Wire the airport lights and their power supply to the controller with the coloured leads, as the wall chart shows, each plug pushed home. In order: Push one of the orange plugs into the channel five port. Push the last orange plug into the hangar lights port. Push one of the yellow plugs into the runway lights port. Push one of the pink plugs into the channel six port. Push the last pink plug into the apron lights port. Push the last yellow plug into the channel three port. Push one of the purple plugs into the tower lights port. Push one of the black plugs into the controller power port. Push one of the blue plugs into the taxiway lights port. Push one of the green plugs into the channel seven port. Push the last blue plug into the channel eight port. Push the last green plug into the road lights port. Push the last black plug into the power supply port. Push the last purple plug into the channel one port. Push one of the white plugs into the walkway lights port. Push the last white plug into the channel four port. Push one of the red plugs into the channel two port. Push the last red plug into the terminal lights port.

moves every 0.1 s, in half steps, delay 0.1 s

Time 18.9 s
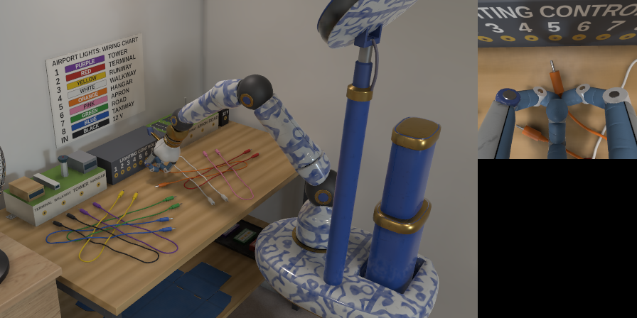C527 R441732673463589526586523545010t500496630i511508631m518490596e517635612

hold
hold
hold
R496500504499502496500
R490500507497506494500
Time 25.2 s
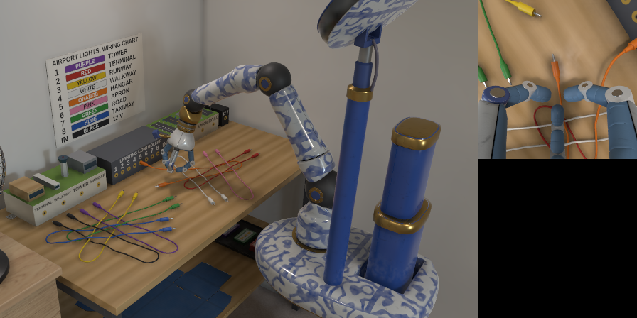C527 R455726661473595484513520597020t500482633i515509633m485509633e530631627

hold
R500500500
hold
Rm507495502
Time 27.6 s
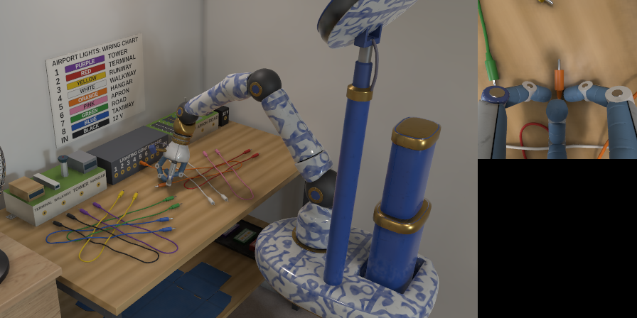C527 R452737660476595480499520598021t500483633i515509633m518490595e525636631

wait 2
R500502500
R500504500
R500504500
R500504500
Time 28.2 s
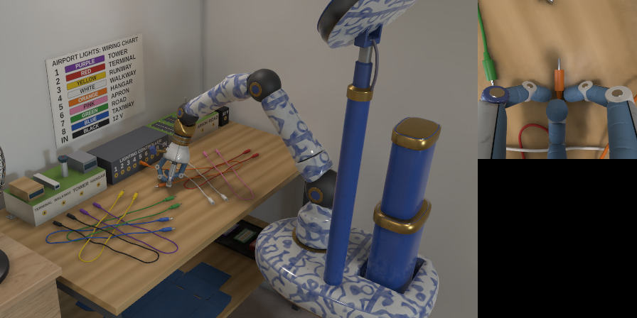C527 R452737660476595480499520598021t500483633i515509633m518490595e525637631

hold
R500502500
R500500500
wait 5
R501498499
hold
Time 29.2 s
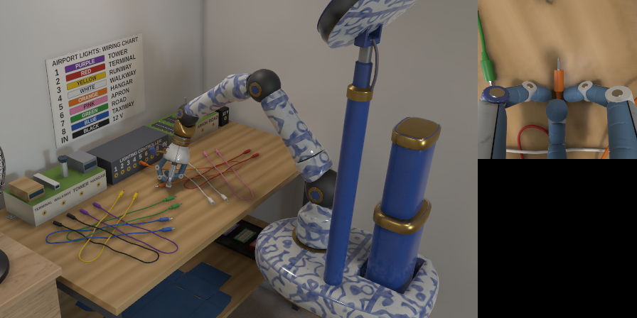C527 R452738660476595480499520598021t500483633i515509633m518490595e524637631

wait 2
Rt500502502i498499501
Ri496498498
Rt500505499
Rt500506497i496498497
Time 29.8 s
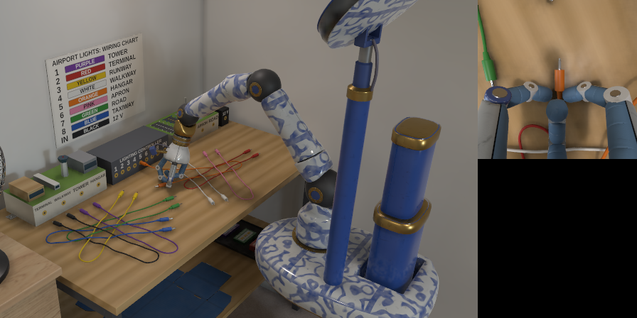C527 R452738660476595480499520598018t500484634i513508633m518490595e524637631

Rt500506497i496498497
Rt500506498i497498498
Rt500505498i497498499
Rt500506497i498497499
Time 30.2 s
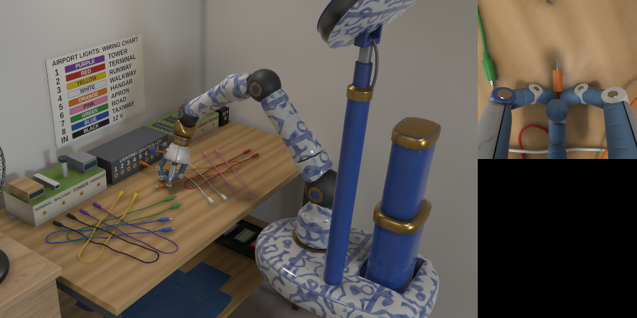C527 R452738660476595480499520598012t500491631i510507630m518490595e524637631

Rt500506497
Rt500506497
Rt500505497
Rt500504497
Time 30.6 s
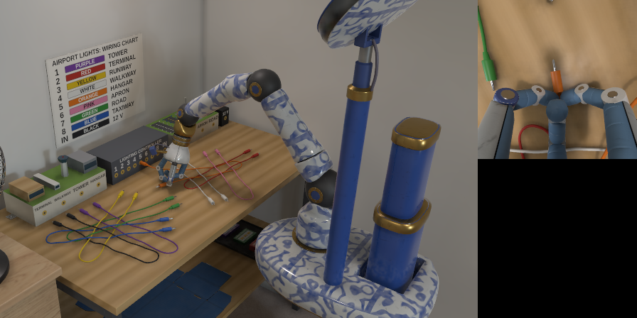C527 R452738660476595480499520598010t500494631i510508631m518490595e524637631

Ri497496497
hold
R500496500
R499482499500506500500
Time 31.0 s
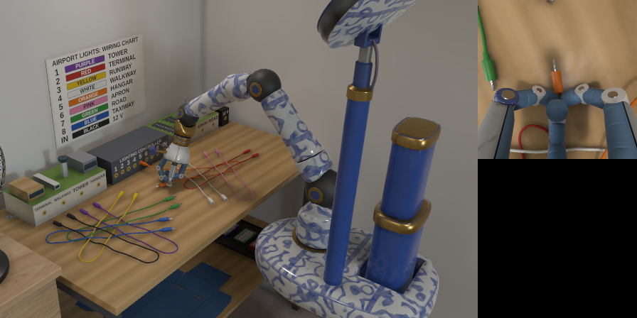C527 R452738660476595480499520598010t500494631i510508631m518490595e524637631

R497466494500516500500
R484456476500532503500
R465458455501544504500
R447470431504554504500
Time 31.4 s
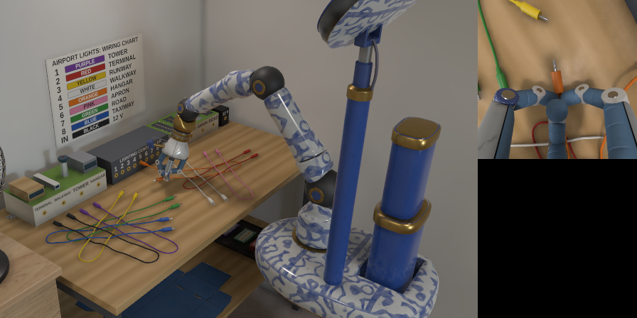C527 R450731657472595484515520597010t500494631i510508631m518490595e526633627

R434482419506560508500
R424490415506562514500
R418494421506560520500
R413502429506560523500
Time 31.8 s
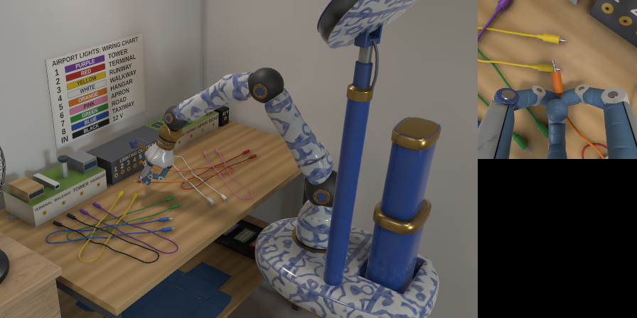C527 R435727641461592502552520583010t500494631i510508631m518490595e524629612

R411508442507558524500
R416514466506552514500
R423518490503544503500
R438522509500532494500
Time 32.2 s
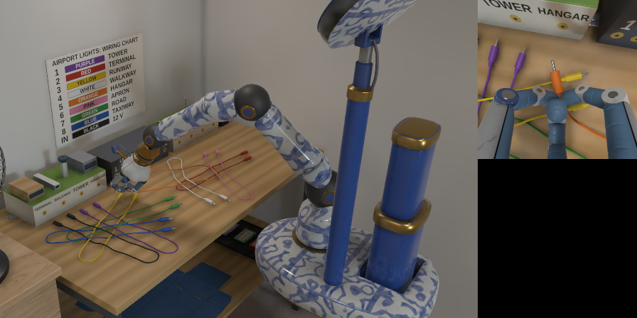C527 R417728632455587521577526558010t500494630i510508631m518490595e515635594

R456520516497522492500
R478514514497512494500
hold
hold
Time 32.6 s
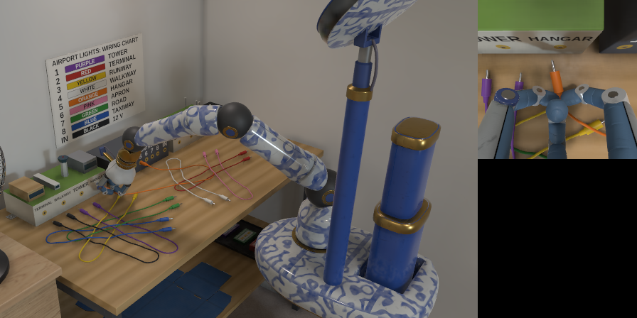C527 R410732634463589525586523546010t500494630i510508631m518490595e504647590

R500498500501500501500
hold
hold
R496502507497504497500
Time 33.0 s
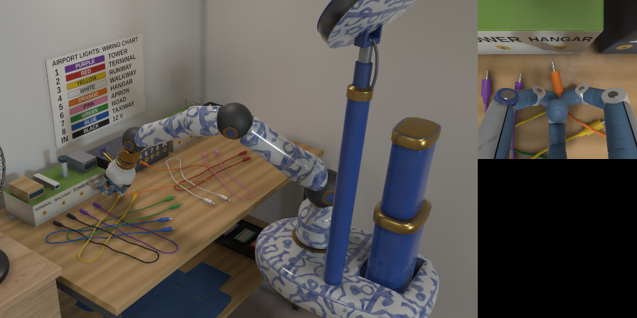C527 R410732634463589526586523546010t500494630i510508631m518490595e504647590

R492502514496510496500
R490502516496512493500
R493500513497508494500
R493500510497504497500
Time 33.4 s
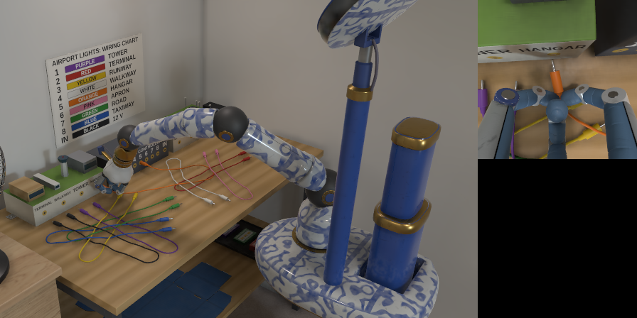C527 R408732637467591526589521540010t500494630i510508631m518490595e501650592

R493500507
R490496502503494506500
R491494497507486510500
R493492496510482513500
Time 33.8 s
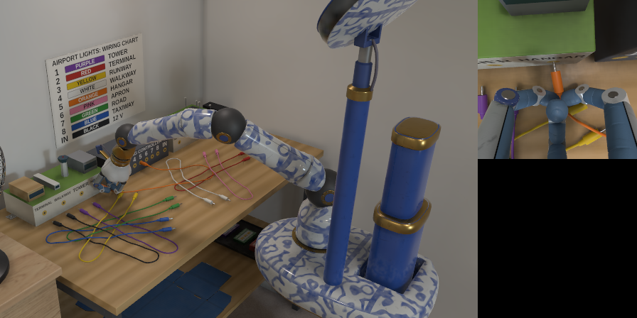C527 R406732638466590526588522542010t500494630i510508631m518490595e500652593

R493494499509484511500
R494496500504490507500
Ri498495498
hold
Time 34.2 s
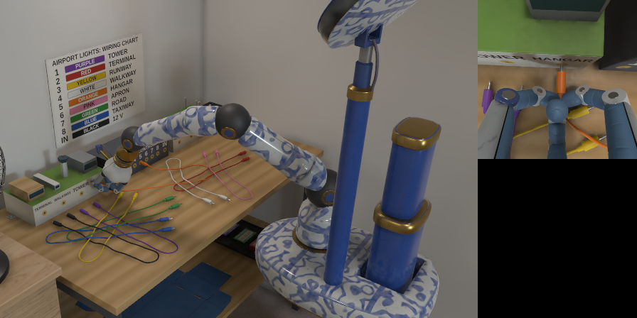C527 R405731637458587526582525551010t500495630i509509630m518490595e502648592

hold
R497500503501494501500i499495499
R494500506501484501500
R490500507499478501500t500502498i499496499
R489500509499480501500
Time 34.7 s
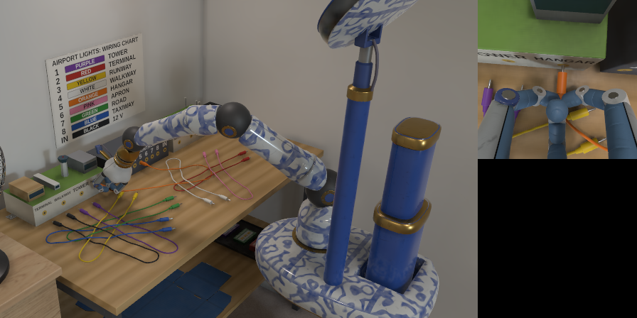C527 R405731637456586524580525555010t500495630i509509630m518490595e503647594

R490500507500486500500
R489500509
R487502510
R486502509
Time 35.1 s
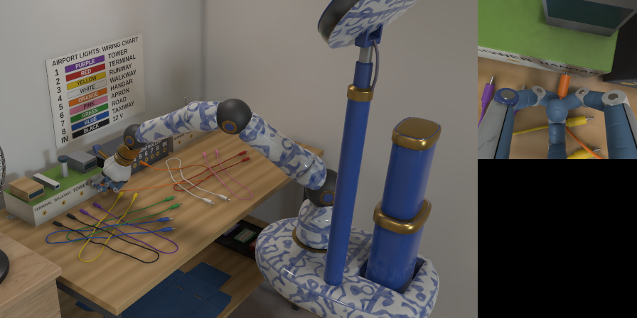C527 R403731638454587520574525563010t500494630i506511629m518490595e503647599

R485500510
R485500513
R486500512
hold
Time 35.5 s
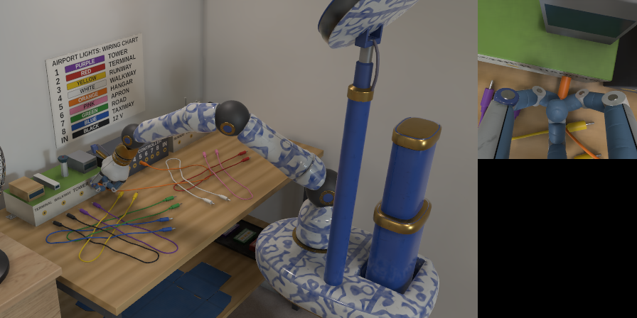C527 R402732639454587519574525563010t500495629i505511628m518490595e502649599

R492500509t500501499i502496501
R497500506
R501500504
R504498501
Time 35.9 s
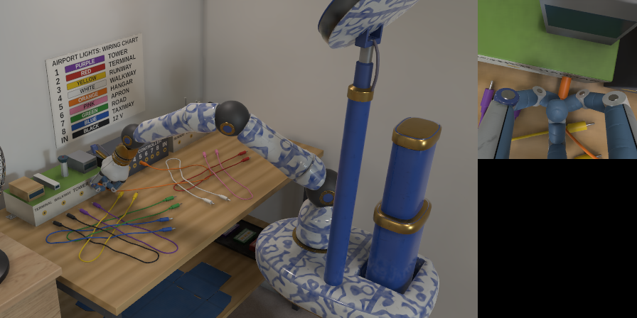C527 R402732639454586520573525563010t500495629i505512628m518490595e502649599

R507498498
R508498497
R508498497
Ri499497499
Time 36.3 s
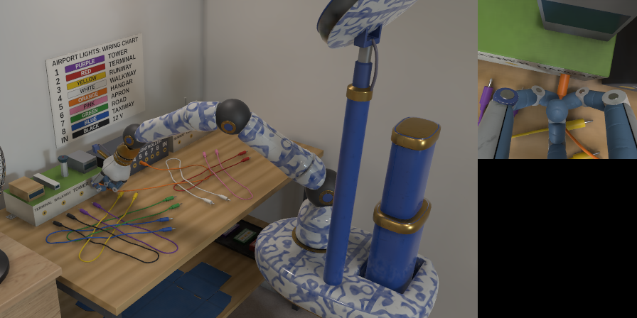C527 R403731639454586520573525563011t500494630i508510629m518490595e503647599

R501500499
hold
Ri498497499
hold
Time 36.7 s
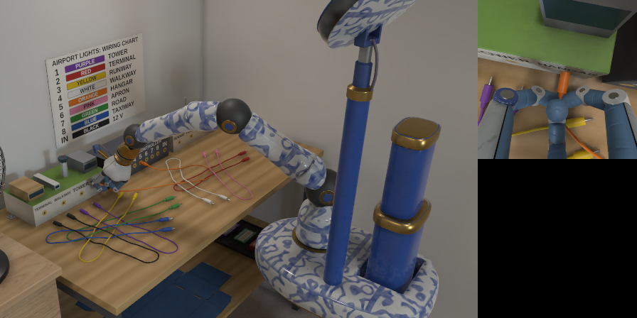C527 R403731638454586520574525563011t500494630i508510630m518490595e503647599

Rt500494503i501497503m493504516
Rt500487504i507500503m472517535
R503496497500498500500t500485504i508500503m473516532
R514482491499488499500t500492501i509500502m478513520
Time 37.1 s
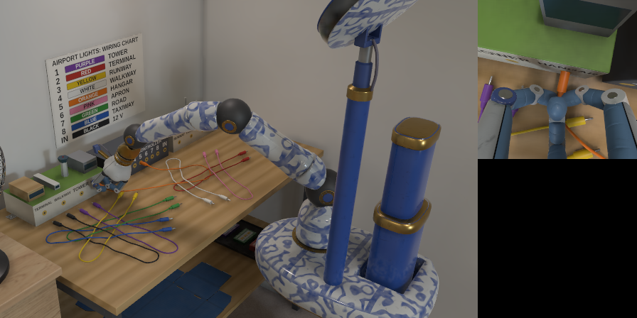C527 R404731638454586520574525563010t500489632i510509632m512493609e503647599

R528464483499476499500t500499499i507498501m481511511
R542454477497454492500m486508508
R548458474498434484500i499500499m493504504
R545472480498420479500t500501500i497501499m499500501
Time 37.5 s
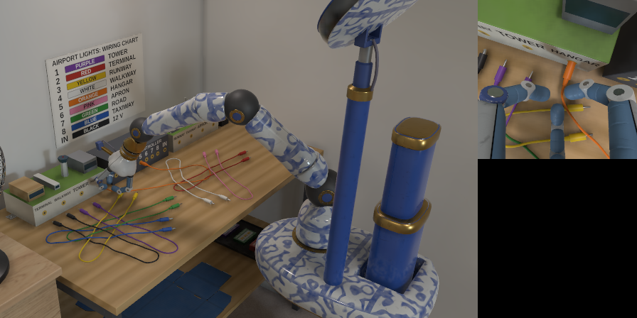C527 R409725635453588511562524575022t500481633i519508634m485509632e509640602

R538482481500412475500m502499499
R534490485504410473500m502499499
R532492487510410473500
R531492485514410477500
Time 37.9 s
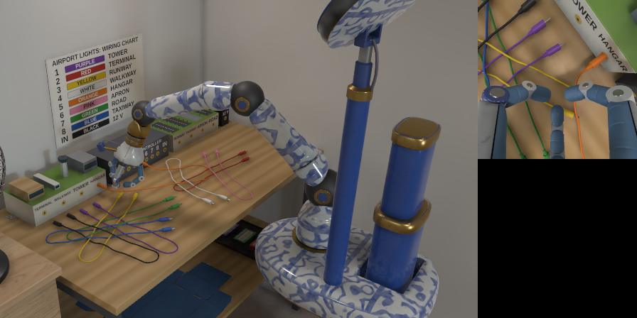C527 R418721630469595489512515598021t500482633i516509633m484509633e512640613

R530494487515410479500
R525494488515410484500
R520496491515410490500
R515498496510408496500
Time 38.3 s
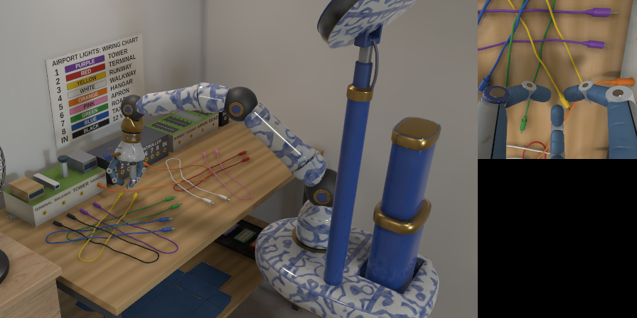C527 R424720627492599488452507587020t500482633i516509633m484509633e507645615

R513500498506408497500
R510500501503408500500
R507500501501408501500
R506500500500408500500
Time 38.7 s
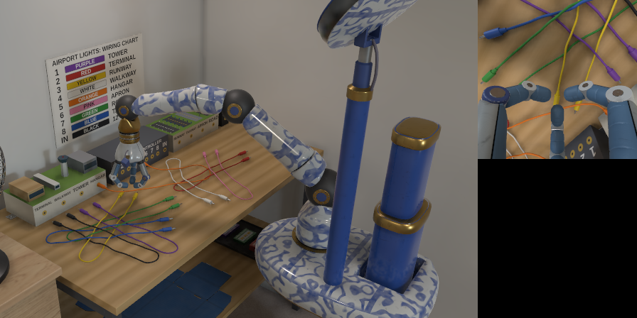C527 R427720627501600491408504540020t500482633i516509633m485509633e506647616

R507500498500408500500
R507498498501410501500
R508500500501410501500
R507502498500408500500
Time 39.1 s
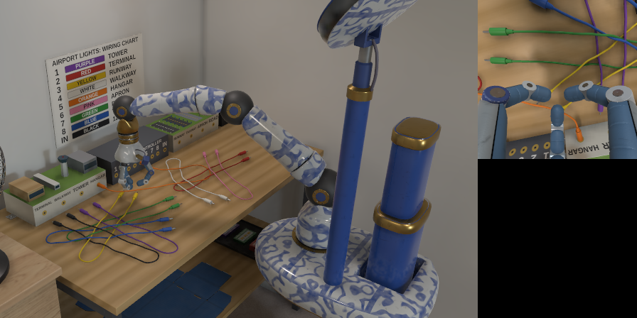C527 R429720627505600494403504475020t500482633i516509633m485509633e505649618

R504502499500408497500
R501502499501408496500
R497504500501408493500
R493506502504410490500
